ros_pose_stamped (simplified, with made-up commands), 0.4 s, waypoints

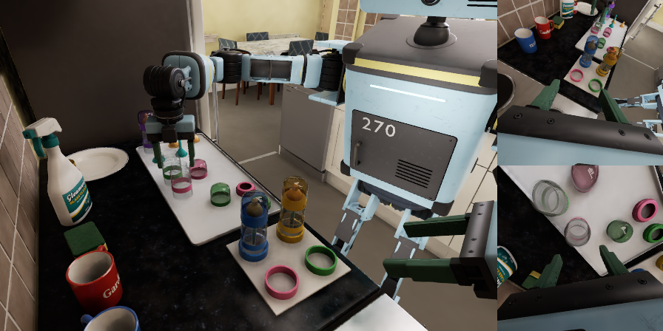R 553 -376 134, 0 1 -100, -78 63 0, 70. L 550 173 237, 6 -80 -60, -100 -9 1, 74. Base. Camera 881 215 516, -61 -60 -52, -71 71 1
right_pose: {position: {x: 0.5528, y: -0.3762, z: 0.1338}, orientation: {x: -0.431, y: 0.902, z: 0.003, w: 0.001}}
right_gripper: {position: 0.0705}
left_pose: {position: {x: 0.5499, y: 0.1735, z: 0.2373}, orientation: {x: 0.661, y: -0.604, z: 0.327, w: 0.304}}
left_gripper: {position: 0.0743}
base: {forward: 0.0000, left: 0.0000, turn_left: 0.000}

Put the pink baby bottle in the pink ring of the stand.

right_pose: {position: {x: 0.5341, y: -0.3972, z: 0.1073}, orientation: {x: -0.431, y: 0.902, z: 0.002, w: 0.001}}
left_pose: {position: {x: 0.5502, y: 0.1736, z: 0.2369}, orientation: {x: 0.661, y: -0.603, z: 0.327, w: 0.304}}
